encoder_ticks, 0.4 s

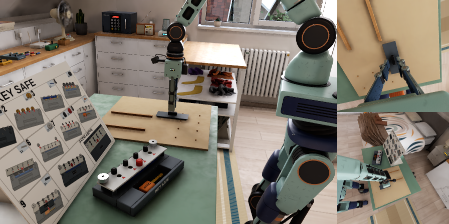R joints 7 39 13 113 -17 30 6, 480 28 65, 0 -1 -100, 22 -98 1, 26. Torso joints 438. Base. Camera 120 995 476, 33 -86 -40, -92 -38 5
2130,2493,2200,3328,1850,2392,2114,26,438,0,0,2048

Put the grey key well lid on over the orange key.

2121,2521,2186,3330,1840,2361,2121,26,438,0,0,2048
